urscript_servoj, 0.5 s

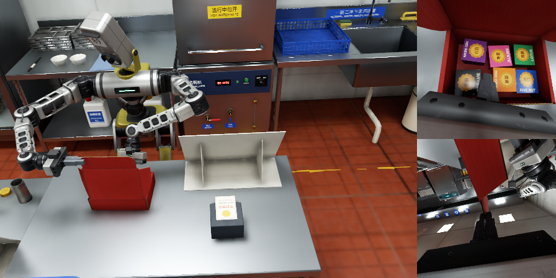R joints 87 43 -91 68 1 61 86, 567 -102 1056, 8 100 0, -100 8 0, 2. L joints 100 25 -111 112 -125 64 86, 481 31 865, 55 -14 -82, -25 -97 0, 0. Torso joints 334. Base. Camera 1526 370 1867, -79 0 -61, 3 100 -5
servoj([1.5146, 0.7532, -1.5812, 1.1824, 0.0140, 1.0584, 1.5028]) # right
rq_move(250) # right
servoj([1.7433, 0.4321, -1.9347, 1.9599, -2.1754, 1.1202, 1.4957]) # left
rq_move(255) # left
set_torso([0.334])
set_base([0.000, 0.000, 0.0000])

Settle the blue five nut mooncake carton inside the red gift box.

servoj([1.5114, 0.7535, -1.5819, 1.1866, 0.0135, 1.0502, 1.4995]) # right
rq_move(255) # right
servoj([1.6922, 0.1531, -1.8781, 1.7856, -2.1566, 1.1754, 1.5400]) # left
set_torso([0.336])
set_base([0.000, 0.000, 0.0006])
